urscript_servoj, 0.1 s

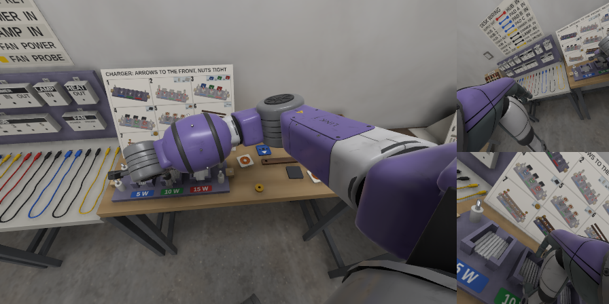R joints 93 23 -92 101 33 -96 104, 514 -54 34, -3 -4 -100, 90 -44 -1, 35, tips 16 12 111, 16 80 111, 6 45 63, -10 43 56. L joints 125 116 -46 138 112 -95 27, 240 360 377, 0 0 -100, -100 0 0, 96, tips 15 12 123, 21 -106 124, 4 -106 125, -13 -107 122. Torso joints 441. Base. Head -32 49. Camera 149 -41 502, 56 -35 -75, -53 -85 0
servoj([1.6201, 0.4031, -1.6051, 1.7562, 0.5817, -1.6748, 1.8214]) # right
rq_move(161) # right
set_thumb([0.016, 0.012, 0.111]) # right
set_index([0.016, 0.080, 0.111]) # right
set_middle([0.006, 0.045, 0.063]) # right
set_ring([-0.010, 0.043, 0.056]) # right
servoj([2.1843, 2.0214, -0.7981, 2.4058, 1.9608, -1.6495, 0.4772]) # left
rq_move(0) # left
set_thumb([0.015, 0.012, 0.123]) # left
set_index([0.021, -0.106, 0.124]) # left
set_middle([0.004, -0.106, 0.125]) # left
set_ring([-0.013, -0.107, 0.122]) # left
set_torso([0.441])
set_base([0.000, 0.000, 0.0000])
set_head([-0.5543, 0.8502])

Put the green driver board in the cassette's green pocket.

servoj([1.6725, 0.4419, -1.5813, 1.8259, 0.6356, -1.7175, 1.8112]) # right
rq_move(164) # right
set_thumb([0.016, 0.013, 0.110]) # right
set_middle([0.006, 0.044, 0.069]) # right
set_ring([-0.010, 0.042, 0.061]) # right
servoj([2.1844, 2.0197, -0.7945, 2.4047, 1.9621, -1.6516, 0.4784]) # left
set_base([0.000, 0.000, 0.0002])
set_head([-0.5520, 0.8484])
